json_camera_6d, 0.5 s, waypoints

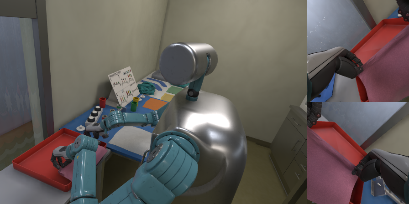R -338 214 958, -29 85 44, -91 -39 15, 0, tips 11 48 119, 20 38 121, 5 62 124. L -399 280 777, -30 85 44, 91 39 -15, 0, tips 19 -45 121, 24 -60 125, 4 -54 124. Base. Camera 724, 17 -89 -41
{"right": {"position": [-0.338, 0.214, 0.958], "rotation": [-0.302, 0.356, -0.884, -0.907, -0.392, 0.152], "gripper": 0.000, "thumb": [0.011, 0.048, 0.119], "index": [0.020, 0.038, 0.121], "middle": [0.005, 0.062, 0.124]}, "left": {"position": [-0.399, 0.280, 0.777], "rotation": [0.303, -0.353, 0.885, 0.906, 0.395, -0.153], "gripper": 0.000, "thumb": [0.019, -0.045, 0.121], "index": [0.024, -0.060, 0.125], "middle": [0.004, -0.054, 0.124]}, "base": [0.000, 0.000, 0.000]}

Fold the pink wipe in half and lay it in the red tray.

{"right": {"position": [-0.385, 0.211, 0.973], "rotation": [-0.301, 0.351, -0.887, -0.909, -0.386, 0.156], "gripper": 0.000, "thumb": [0.018, 0.063, 0.112], "index": [0.018, 0.027, 0.114], "middle": [0.005, 0.057, 0.121]}, "left": {"position": [-0.446, 0.280, 0.793], "rotation": [0.303, -0.351, 0.886, 0.909, 0.384, -0.159], "gripper": 0.000, "thumb": [0.019, -0.067, 0.110], "index": [0.020, -0.040, 0.117], "middle": [0.005, -0.046, 0.120]}, "base": [0.000, 0.000, 0.000]}
